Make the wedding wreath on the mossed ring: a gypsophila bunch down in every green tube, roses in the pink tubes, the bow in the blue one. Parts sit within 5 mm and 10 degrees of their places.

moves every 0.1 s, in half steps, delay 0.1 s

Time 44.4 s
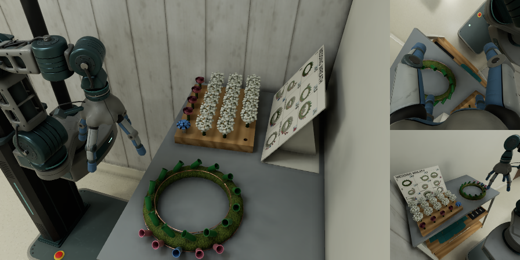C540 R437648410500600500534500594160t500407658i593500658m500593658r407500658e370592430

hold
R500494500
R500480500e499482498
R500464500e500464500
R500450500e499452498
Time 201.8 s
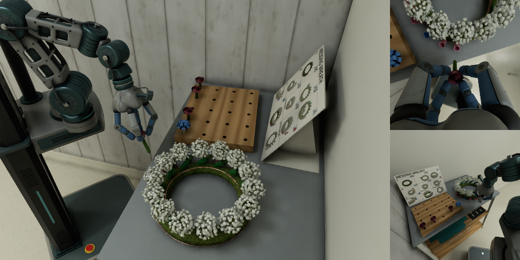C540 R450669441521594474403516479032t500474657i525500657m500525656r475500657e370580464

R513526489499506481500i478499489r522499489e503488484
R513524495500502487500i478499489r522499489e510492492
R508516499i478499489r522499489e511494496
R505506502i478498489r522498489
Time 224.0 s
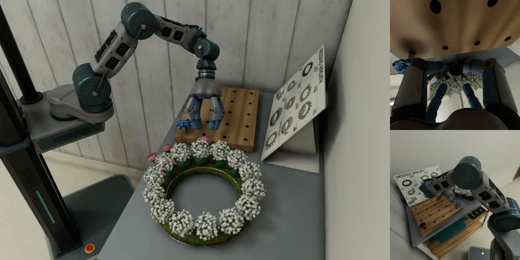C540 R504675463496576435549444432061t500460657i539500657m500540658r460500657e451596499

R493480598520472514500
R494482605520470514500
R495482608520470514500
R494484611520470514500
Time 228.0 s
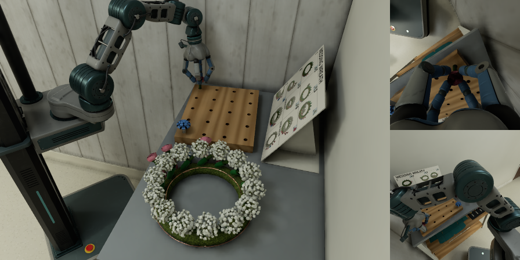C540 R501680546511598487599488493030t500475656i525500657m500524657r475500657e441595512

R501450496
R507448472492494503500
R515456443485488505500
R522474420480482509500
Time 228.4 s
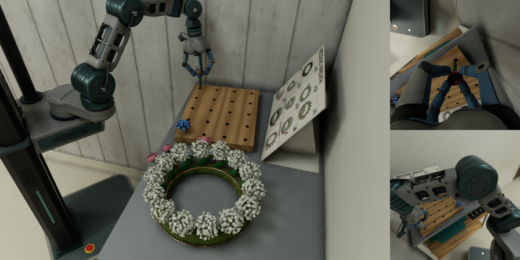C540 R501671544511598485599488495030t500475656i525500657m500524657r475500657e440592512

R524486402479480512500
R525494393477480513500
R527498392477480513500
R527502392477480513500
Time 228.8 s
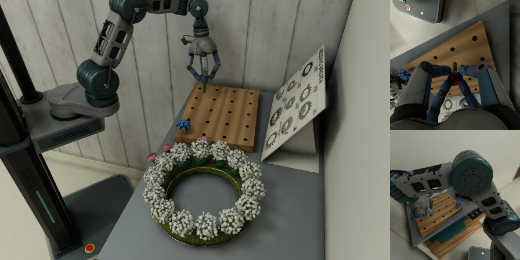C540 R506666527507597475600495508030t500475656i525500657m500524657r475500657e443590512

R526504390477482513500
R526506390477482513500
R525508393480482514500
R525508393480482514500
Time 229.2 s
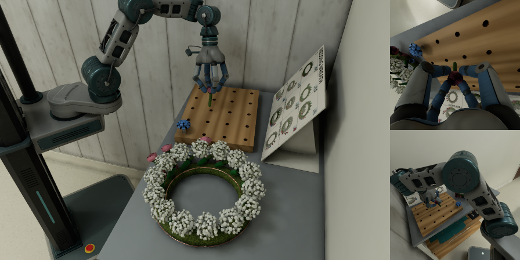C540 R511666505503593462597506522030t500475656i525500657m500524657r475500657e449591512

R526508390478482515500
R527510392478482516500
R525514393479482518500
R522516398479482518500
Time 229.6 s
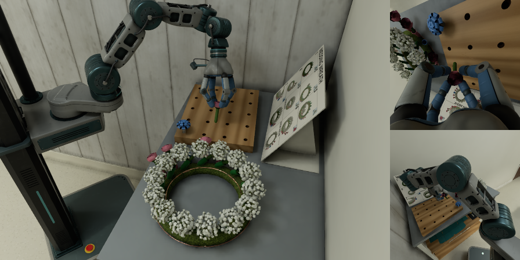C540 R517668479499586449592522534030t500475656i525500657m500524657r475500657e458595510

R518518410481484518500
R513518431483486517500
R509518450486488514500
R505518466488492509500
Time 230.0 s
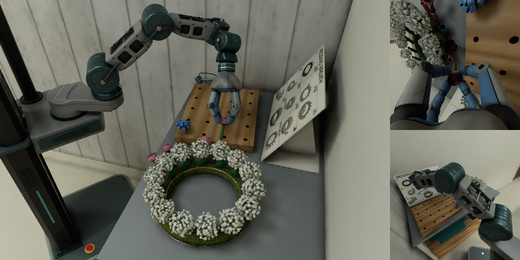C540 R521671461494578438583538540030t500475656i525500657m500524657r475500657e466603507

R501516478493496505500
R498510490
hold
R500500500
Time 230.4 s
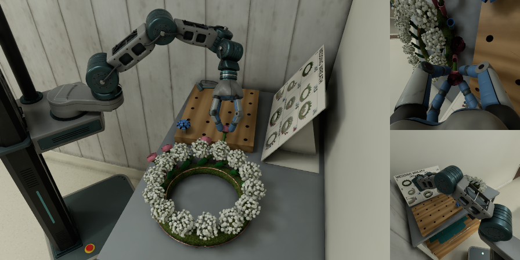C540 R521674455493575434580544541030t500475656i525500657m500524657r475500657e468606506

hold
hold
R499506496
R499512492501500502500
R498514488
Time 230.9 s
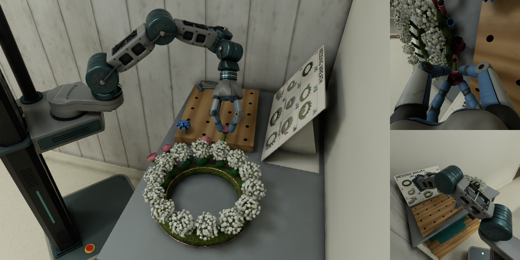C540 R521675455493575434580544541030t500475656i525500657m500524657r475500657e468606506

R496514489
R493514488e498502484
R495516487
R494520483i478499489r521499489
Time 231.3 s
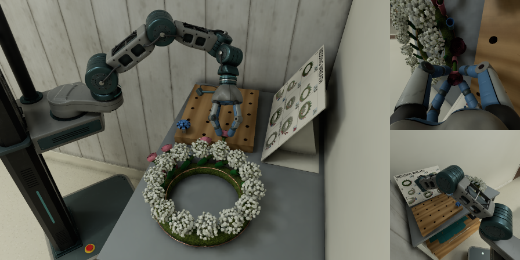C540 R521678453492575434580544541030t500475656i525500657m500524657r475500657e468606504

R494520483
R494518483
R495516485
hold
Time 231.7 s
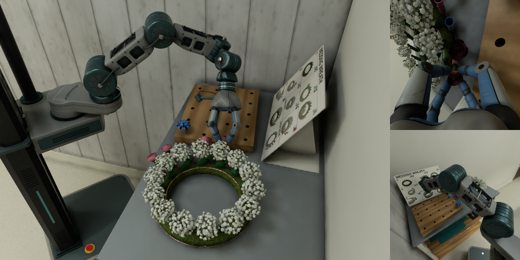C540 R519681450492575434580544541030t500475656i525500657m500524657r475500656e468606500

R499502498
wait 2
Rt500507497i488500495m500489495r511500495
R501498502t500501500i499500500m500499500r501500500
R501496502t500498500i502500500m500502500r498500500
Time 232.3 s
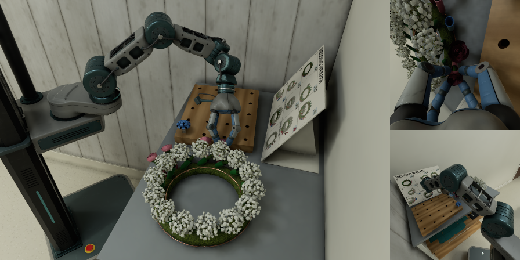C540 R519683448492575434580544541031t500475657i526500657m500524657r474500657e467606500

R501496504t500496500i504500500m500504500r496500500
R500494506t500489500i510500500m500512500r490500500
R502488510t500479500i519500500m500522499r480500500
R502474523t500484500i516500500m500517499r484500500
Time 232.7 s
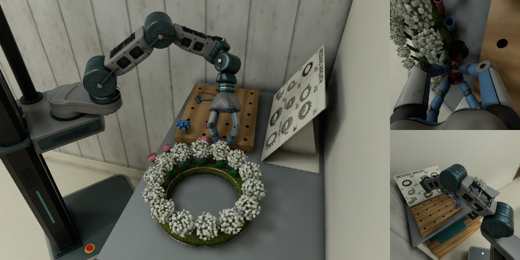C540 R519682449492575434580544541041t500469657i530500657m500530658r470500657e467606500

R502462533502500499500t500492500m500510500r490500500
R489458540513500500500
R473460537522498501500
R453464534530496502500
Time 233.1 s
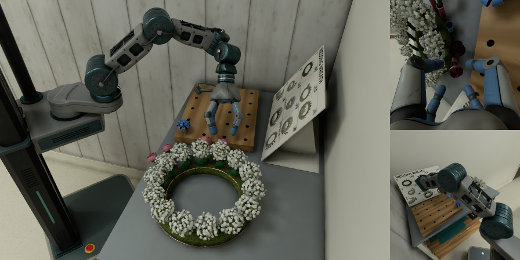C540 R519676455493577437580542543073t500454657i546500657m500546657r454500657e465603503

R438470533536494500500
R426474531540494498500
R421478529540494500500
R419484530540494500500e390450432
